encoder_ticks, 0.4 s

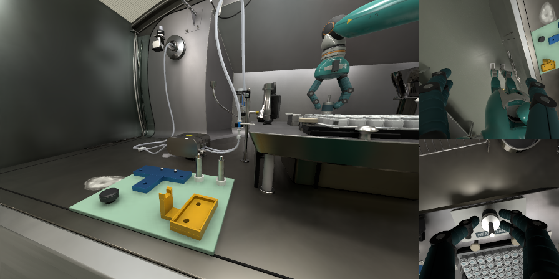R joints 97 119 -89 69 -78 100 -50, 240 -720 1110, -4 -3 -100, -94 -34 5, 34, tips 0 -26 145, 12 25 146, -12 25 146. L joints 115 65 -60 94 -62 115 -26, 397 189 1248, 0 0 -100, 0 -100 0, 126, tips 0 75 145, 12 -74 147, -12 -74 147. Torso joints 482. Base. Head -45 12. Camera 174 -66 1091, 69 -69 -21, -71 -71 0
3152,3399,1035,2828,1165,3183,1479,34,0,-26,145,12,25,146,-12,25,146,3353,2791,1366,3122,1343,3360,1752,126,0,75,145,12,-74,147,-12,-74,147,482,0,0,2048,1536,2183

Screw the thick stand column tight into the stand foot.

3195,3428,1007,2865,1159,3162,865,34,0,-26,145,12,24,146,-12,25,146,3353,2790,1366,3122,1343,3360,1752,126,0,75,145,12,-74,147,-12,-74,147,482,0,0,2048,1537,2183
